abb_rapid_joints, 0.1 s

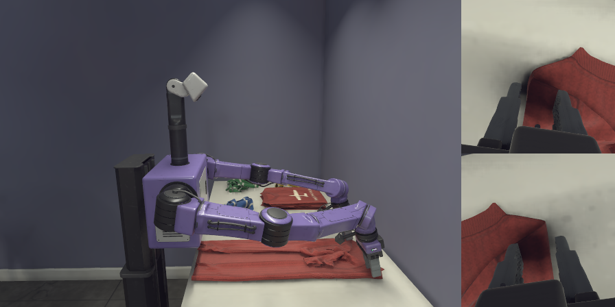R joints 79 8 98 38 -82 -86 55, 711 -110 837, 24 4 -97, 1 -100 -4, 38. L joints 80 13 96 43 -79 -85 55, 709 137 837, 24 -4 -97, -1 -100 4, 37. Torso joints 706. Base. Camera 265 -1053 1456, -3 98 -21, 100 2 -3
T_ROB_R: MoveAbsJ [79.3,8.2,98.1,38.1,-81.6,-85.9,55.2], vmax, fine, tool0;
T_ROB_R: g_MoveTo 37.6;
T_ROB_L: MoveAbsJ [79.9,13.1,95.6,42.7,-79.3,-85.3,54.9], vmax, fine, tool0;
T_ROB_L: g_MoveTo 37.0;
Set_torso [705.9];
Set_base [0.0,0.0,0.0];

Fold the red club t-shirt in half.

T_ROB_R: MoveAbsJ [78.7,7.0,97.7,35.6,-82.0,-84.2,53.6], vmax, fine, tool0;
T_ROB_L: MoveAbsJ [79.3,12.3,95.1,40.9,-79.8,-83.7,53.5], vmax, fine, tool0;
Set_base [-0.1,0.0,0.0];
